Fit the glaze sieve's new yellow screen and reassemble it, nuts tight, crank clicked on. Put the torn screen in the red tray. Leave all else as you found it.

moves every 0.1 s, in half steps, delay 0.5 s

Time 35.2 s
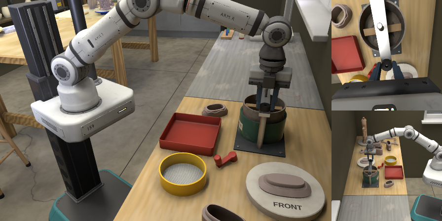C531 R570609427500600501596501473031e485528457

R501498499499426499500
hold
hold
hold
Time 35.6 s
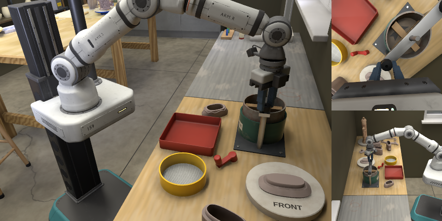C531 R570609427499600500582500558031e485528457

R501498499500546500510
R501498499501592499500
R501498499500616497500
R497500500499618499500
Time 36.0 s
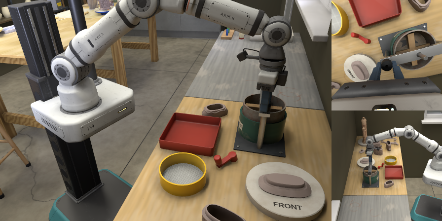C531 R570609427500600500549500587031e485528457

R499500501500618500500
R500500500500616500500
R500500500500616500500
R499500501500616500500
